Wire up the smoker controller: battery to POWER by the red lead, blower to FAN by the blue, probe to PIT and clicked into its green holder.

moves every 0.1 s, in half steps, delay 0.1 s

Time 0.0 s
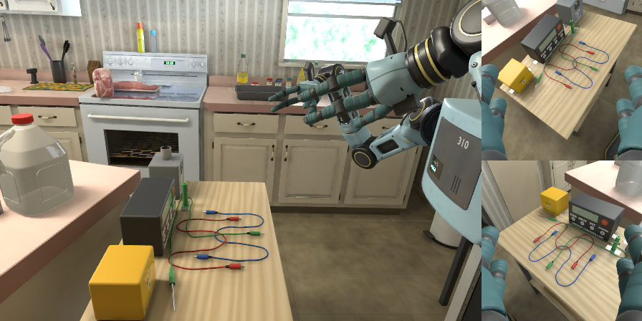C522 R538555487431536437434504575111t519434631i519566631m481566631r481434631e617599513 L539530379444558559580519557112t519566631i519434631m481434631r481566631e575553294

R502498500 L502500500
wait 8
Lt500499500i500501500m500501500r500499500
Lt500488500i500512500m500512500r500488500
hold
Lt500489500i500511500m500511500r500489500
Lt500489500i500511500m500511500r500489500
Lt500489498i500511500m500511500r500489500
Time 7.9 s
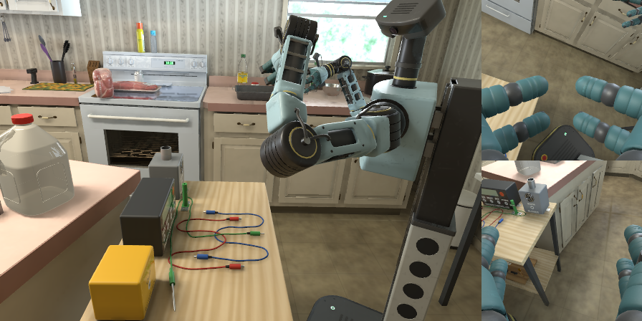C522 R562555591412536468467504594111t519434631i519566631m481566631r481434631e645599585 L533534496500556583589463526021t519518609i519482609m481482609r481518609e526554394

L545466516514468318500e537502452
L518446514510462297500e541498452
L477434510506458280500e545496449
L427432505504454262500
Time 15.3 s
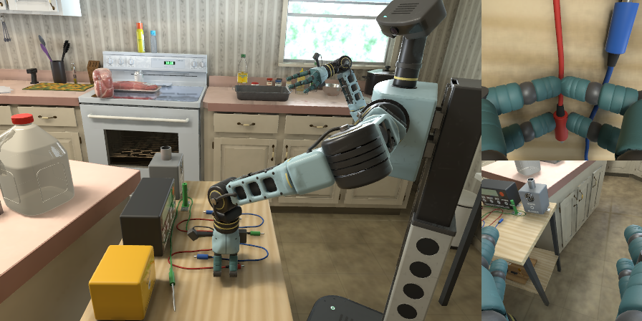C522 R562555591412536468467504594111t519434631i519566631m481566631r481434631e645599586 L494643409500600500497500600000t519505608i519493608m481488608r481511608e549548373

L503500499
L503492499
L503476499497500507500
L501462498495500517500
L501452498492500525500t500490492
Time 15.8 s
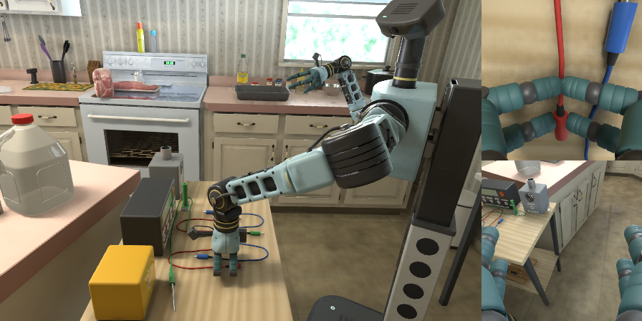C522 R561555591412536468468504594111t519434631i519566631m481566631r481434631e645599586 L494642409499600500497500600000t519506609i519493608m481488608r481510608e549547373

L503450499492500529500
L502464501495500522500
L502482501497500512500
hold
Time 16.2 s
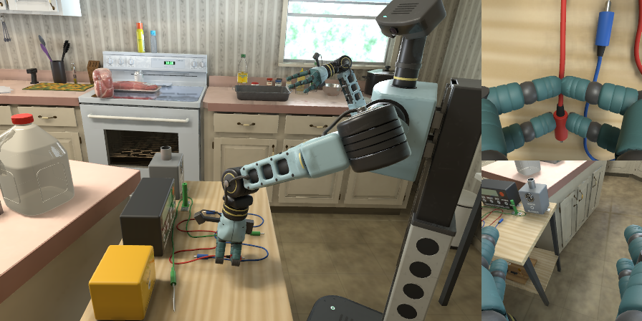C522 R562555591412536468467504594111t519434631i519566631m481566631r481434631e645599586 L494634409483599496497504600000t519506609i519493609m481488608r481510608e554539371

hold
hold
hold
hold
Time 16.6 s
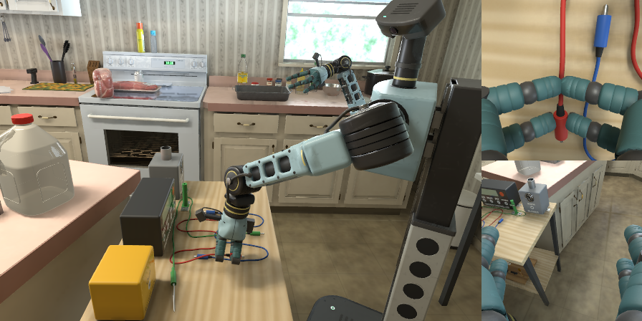C522 R561555591412536468467504594111t519434631i519566631m481566631r481434631e645599586 L494633409482598495497505600000t519506609i519493609m481488608r481510608e555538371

L508470497497516501500
L515442491493534501500
L530422473486556503500
L548420457478570502500
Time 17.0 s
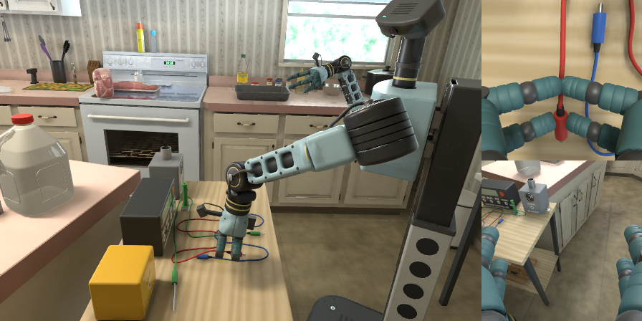C522 R561555591412536468467504594111t519434631i519566631m481566631r481434631e645599586 L495629408481598495505506600000t519506609i519493609m481488608r481510608e557535371

L561430441474578500500
L568446433472582495500
L565458431471584491500
L560466432470584488500e578458517
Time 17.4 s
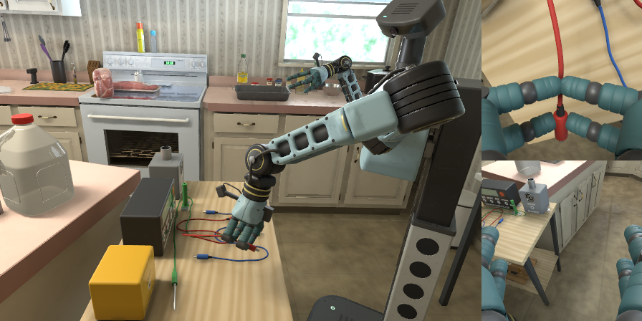C522 R562555591412536468467504594111t519434631i519566631m481566631r481434631e645599586 L504616399477597490548520586000t519506609i519493609m481488608r481510608e572521372

L551472432469582487500e569468517
L545476432469582487500
L531480435471582486500e555492509
L519482437472582484500e546508497
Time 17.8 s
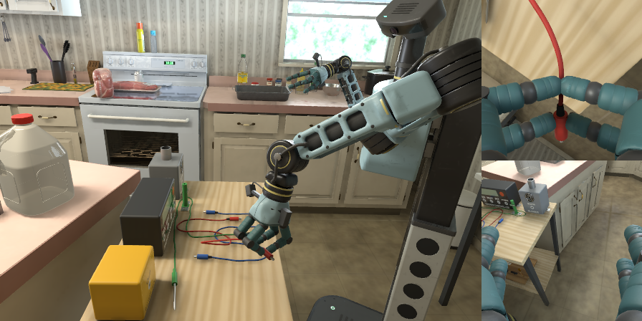C522 R562555591412536468467504594111t519434631i519566631m481566631r481434631e645599586 L513611387477596484584528547000t519506609i519493609m481488608r481510608e585514376

L505488440474584483500e526514494
L492496445474584483500e507512492
L476502453476584484500
L463508463476584484500
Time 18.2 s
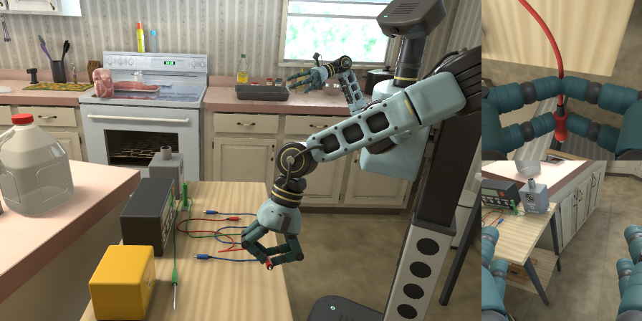C522 R562555591412536468467504594111t519434631i519566631m481566631r481434631e645599586 L515609376477595481597523495000t519506609i519493609m481488608r481510608e591516375

L451514478478586485500
L442518489480586485500
L435524501485586485500
L429528514488586482500
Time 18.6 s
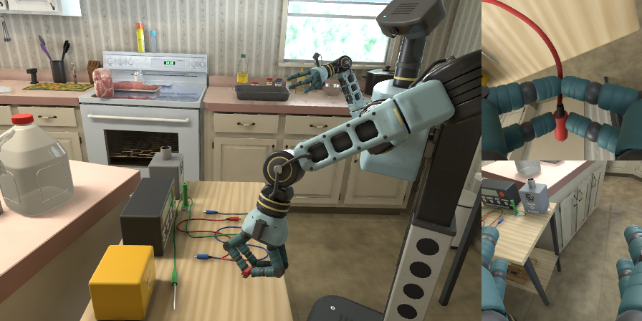C522 R562555591412536468467504594111t519434631i519566631m481566631r481434631e645599586 L507611372476595480583510444000t519506609i519493609m481488608r481510608e585519373

L423532525496584479500
L417536535500584474500
L408542540506582470500
L404550545508578469500
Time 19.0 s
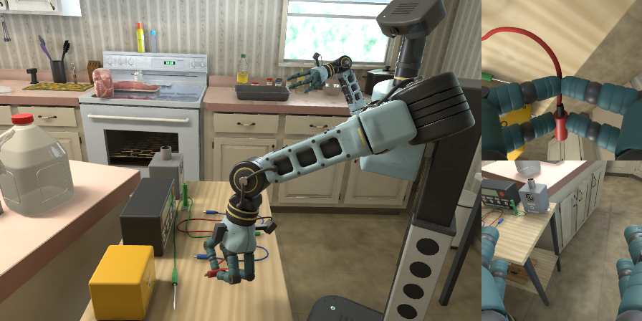C522 R562555591412536468467504594111t519434631i519566631m481566631r481434631e645599586 L493617375481597488544498410000t519506609i519493609m481488608r481510608e571528369

L409558543509564473500
L420564537508548481500
L438566524505528489500
L455560514502514496500
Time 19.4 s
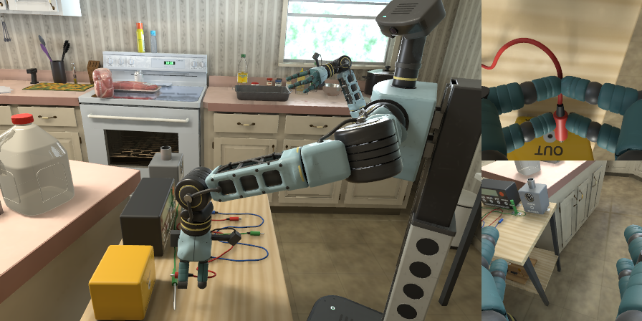C522 R561555591412536468468504594111t519434631i519566631m481566631r481434631e645599586 L477627382496600499504499400000t519506609i519493609m481488608r481510608e551546372

L475540507
hold
hold
hold
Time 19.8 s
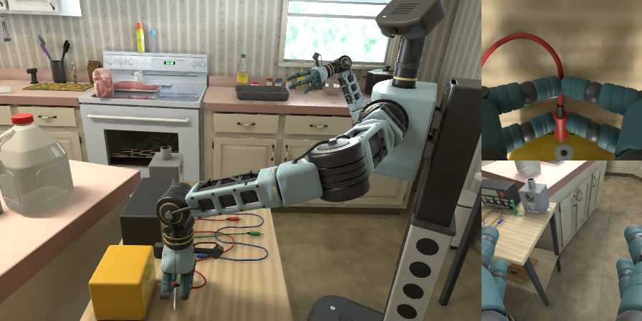C522 R561555591412536468468504594111t519434631i519566631m481566631r481434631e645599586 L471635384498600500498500400000t519506609i519493609m481488608r481510608e544555376

hold
L501498498
L494496498499498502500
L488496497500498504500
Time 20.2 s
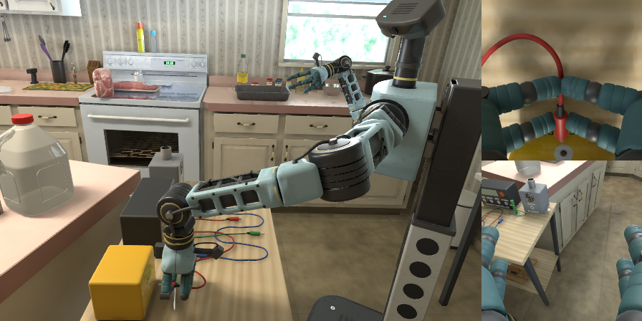C522 R562555591412536468467504594111t519434631i519566631m481566631r481434631e645599586 L470635384498600500498500400000t519506609i519493609m481488608r481510608e544555376

L484496498500498504500
L483496500
L485496500
L487498501
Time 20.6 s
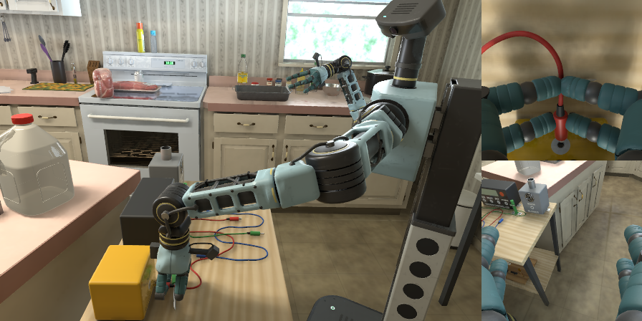C522 R562555591412536468467504594111t519434631i519566631m481566631r481434631e645599586 L467635384496600500499500400000t519506609i519493609m481488608r481510608e543556376

L489498500
L489498500
L487498499
L483498500
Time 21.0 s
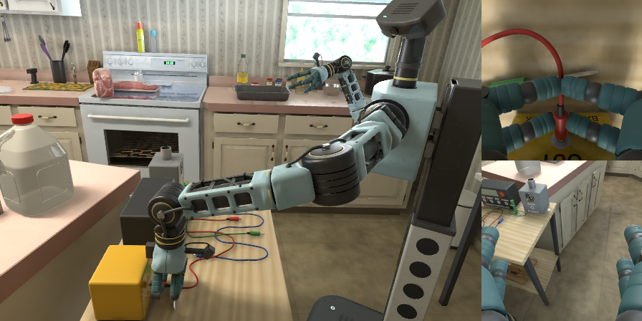C522 R562555591412536468467504594111t519434631i519566631m481566631r481434631e645599586 L465635384496600500499500400000t519506609i519493609m481488608r481510608e541558378

L478500500
L478500500
L481500499
hold
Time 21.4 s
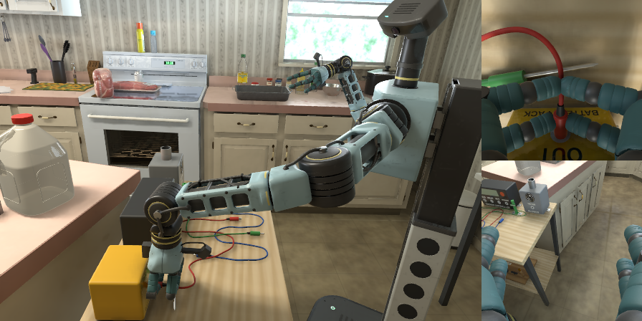C522 R562555591412535468467504594111t519434631i519566631m481566631r481434631e645599586 L463635384496600500499500400000t519505609i519493609m481488608r481510608e539560379

L492500499
L494500498
L496500498
hold
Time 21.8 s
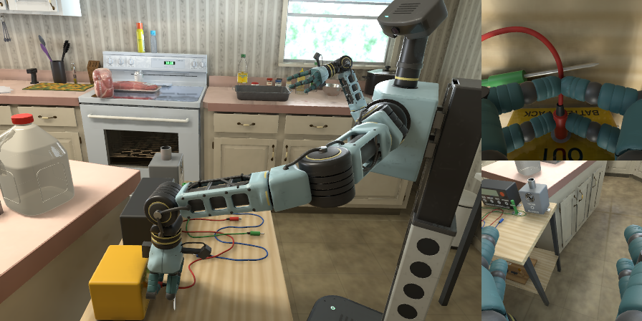C522 R562555591412535468467504594111t519434631i519566631m481566631r481434631e645599586 L463635384495600500499500400000t519505609i519493609m481488608r481510608e539560379

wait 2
L496500498
L498500499t500495495i500509492m500509493r500492493
L500500500t500505499i500498498m500501499r500500499
Lt500512500i500490500m500495501r500507501
Lt500513501i500488501m500494501r500508501
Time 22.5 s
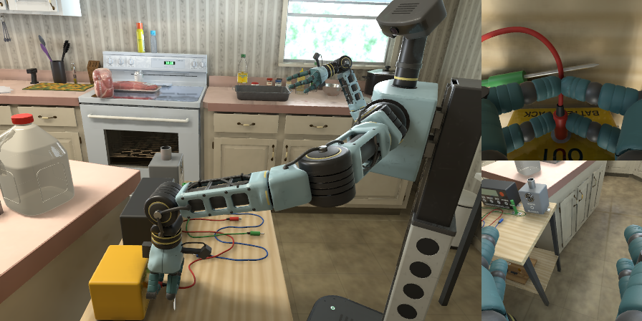C522 R562555591412536468468504594111t519434631i519566631m481566631r481434631e645599586 L464635384495600500499500400000t519506608i519493608m481488608r481511608e540560379

Li500488502m500494502r500508502
L504494500t500503501i500494501m500496501r500504501
L506488500i500498500m500499500r500501500
L511478500
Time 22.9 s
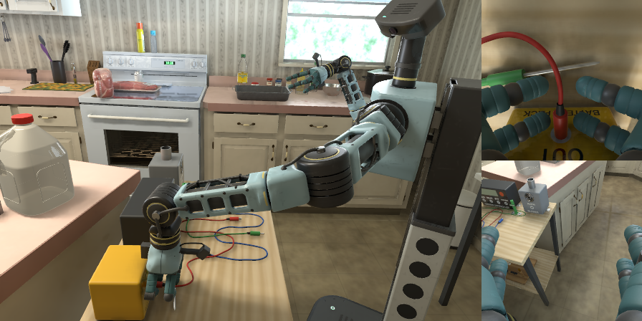C522 R561555591412536468468504595111t519434631i519566631m481566631r481434631e645599586 L463635384496600500499500400021t519519609i519481609m481482609r481519609e540560379

L515470500499496502500i500501500r500499500
L524468504500482506500
L533470505498464514500
L537474509496446524500
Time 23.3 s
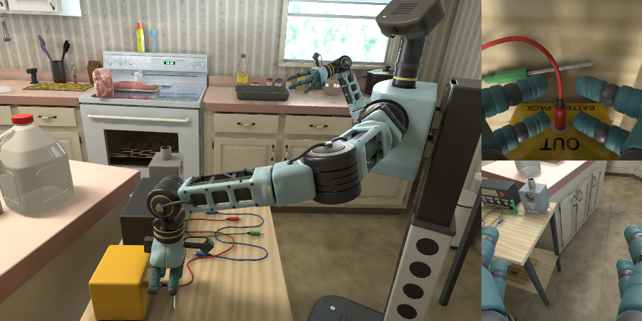C522 R561555591412536468467504594111t519434631i519566631m481566631r481434631e645599585 L465631384494600499503500400020t519518609i519482609m481482609r481518609e542556377

L538478513498432532500
L534484527503426536500
L529490540507422535500
L526496554514420529500
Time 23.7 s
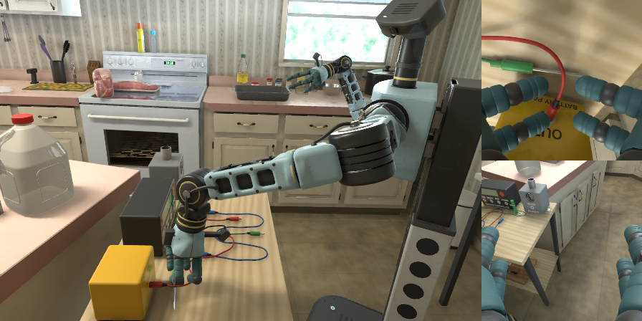C522 R562555591412536468467504594111t519434631i519566631m481566631r481434631e645599585 L471627386478597492539501408020t519518609i519482609m481482609r481518609e552545372

L522500563521420524500
L521500571527420518500
L519500575531420513500
L518500577535420510500
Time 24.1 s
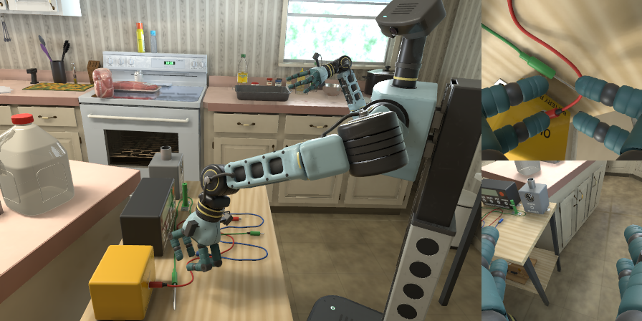C522 R562555591412536468468504594111t519434631i519566631m481566631r481434631e645599586 L474626396467594488576518438020t519518609i519482609m481482609r481518609e554542371

L518500577536420508500
L518500577534420505500
L518500577534420505500
L518500577534420505500
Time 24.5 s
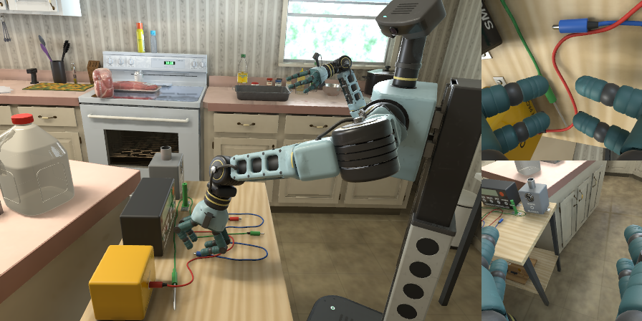C522 R562555591412536468468504594111t519434631i519566631m481566631r481434631e645599586 L477627410467594491594531486020t519518609i519482609m481482609r481518609e551545372

L521500576534420505500
L524502574535420504500
L525502575536420502500
L525502577537422500500
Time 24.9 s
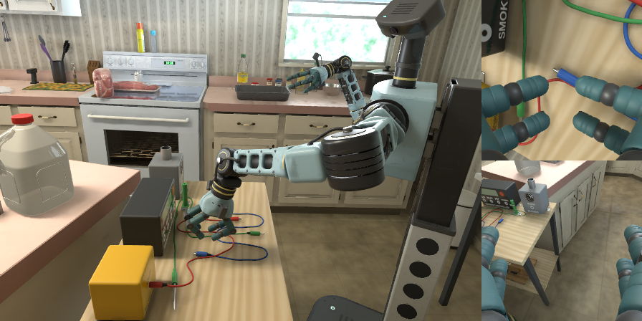C522 R562555591412536468468504594111t519434631i519566631m481566631r481434631e645599586 L481627424468595495587532538020t519518609i519482609m481482609r481518609e548550373

L525502575536422495500
L527504576537422494500
L530506575534420490500
L533508578533420488500
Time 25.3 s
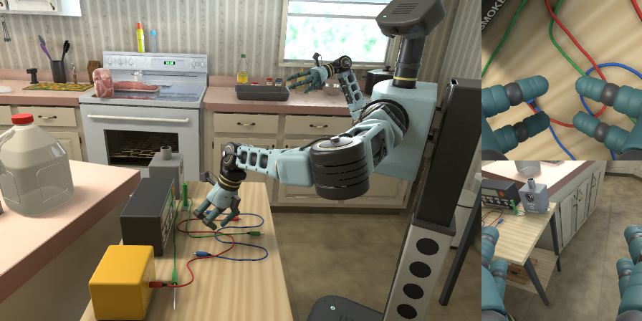C522 R562555591412536468468504594111t519434631i519566631m481566631r481434631e645599586 L485628437470596501558517580020t519518609i519482609m481482609r481518609e543555376

L535508579531422487500
L535510577527426487500
L533512572522434489500
L526520563514454493500e473540534
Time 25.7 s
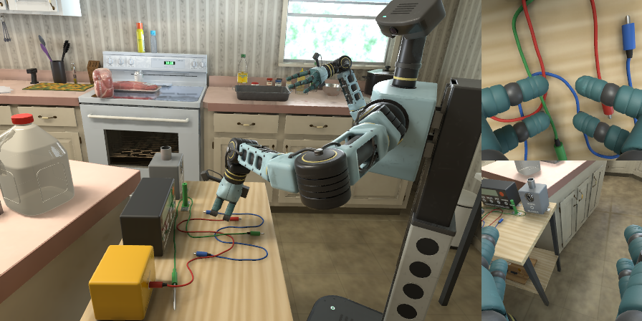C522 R562555591412536468468504594111t519434631i519566631m481566631r481434631e645599586 L491629451476597506515497599020t519518609i519482609m481482609r481518609e538563381

L518526551509474495500e476532533
L511522532
hold
L503502503
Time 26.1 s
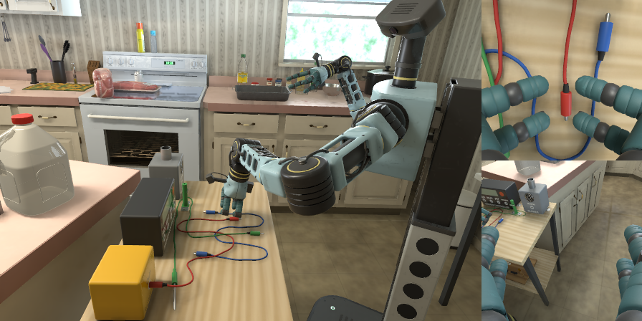C522 R562555591412536468468504594111t519434631i519566631m481566631r481434631e645599585 L494633461478597508493491599020t519518609i519482609m481482609r481518609e534569386

hold
hold
L496516500495500487500
L492530503490500472500
L491540505488500465500
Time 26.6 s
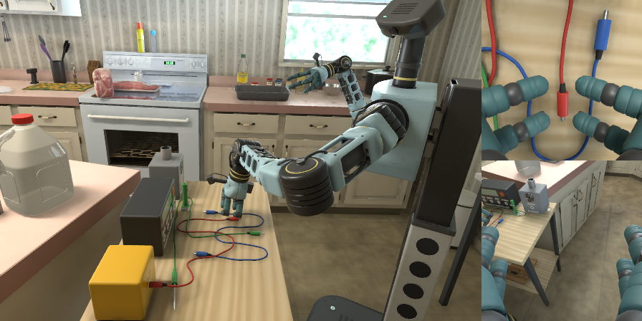C522 R562555591412536468467504594111t519434631i519566631m481566631r481434631e645599586 L494634462480598507493491599020t519518609i519482609m481482609r481518609e533570387

L494538504489500468500
L499532502493500480500
L502526501
L503516499
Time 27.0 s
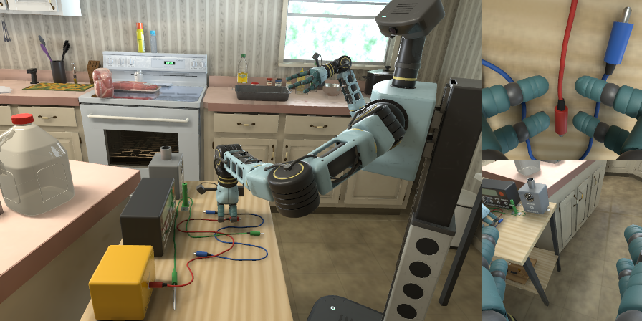C522 R561555591412536468468504594111t519434631i519566631m481566631r481434631e645599586 L493641463499600501492499600020t519518609i519482609m481482609r481518609e529575395

hold
hold
Lm500500501
hold
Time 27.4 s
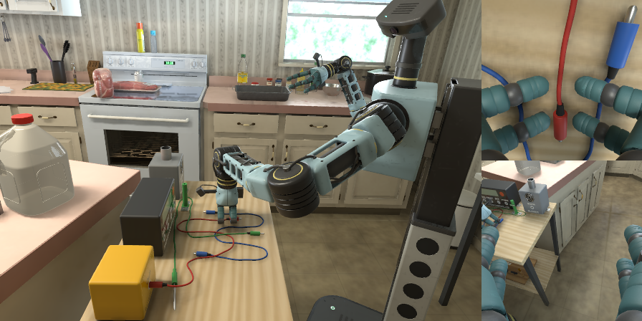C522 R562555591412536468467504594111t519434631i519566631m481566631r481434631e645599585 L493643463500600501492499600019t519517609i519482609m481482608r481518609e529576396

Lt500496501i500504501m500504501r500496501
hold
Lt500495500i500504500m500504500r500495500
Lt500495500i500505500m500504500r500495500
Lt500495500i500505500m500504500r500495500
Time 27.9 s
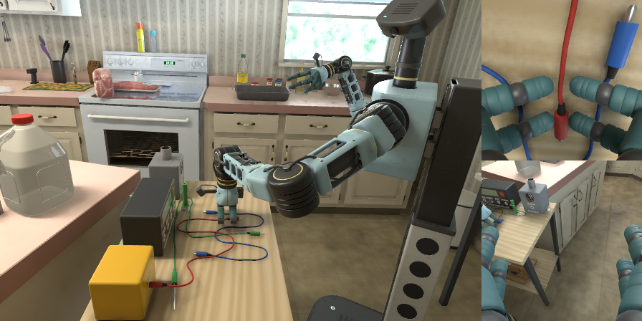C522 R562555591412536468467504594111t519434631i519566631m481566631r481434631e645599585 L493643463500600500492500600011t519513609i519486608m481486608r481513609e529576396

Lt500496501m500499501r500501501
Lt500496501i500504501
Lt500496501i500504501
Lt500496501i500504501
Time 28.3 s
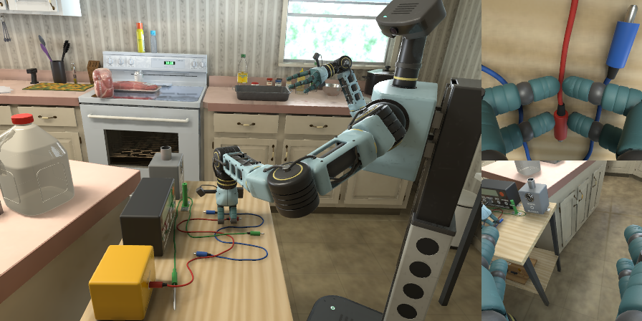C522 R562555591412536468467504594111t519434631i519566631m481566631r481434631e645599586 L493643463500600500492500600000t519507609i519491608m481486608r481513608e529576396

Lt500495501i500505501
Lt500495500i500505500
Lt500497499
Lt500496496i500506495m500506496r500494496
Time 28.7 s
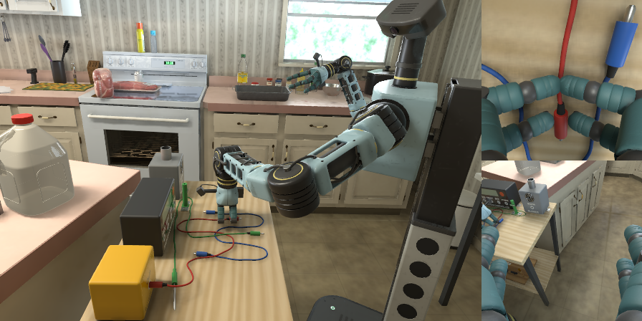C522 R562555591412535468467504594111t519434631i519566631m481566631r481434631e645599586 L493642463499600500492500600000t519505610i519492610m481485609r481514609e529576396

Lt500492493i500512490m500512492r500488492
Lt500490491i500516486m500516488r500484488
hold
Lm500513490r500487490
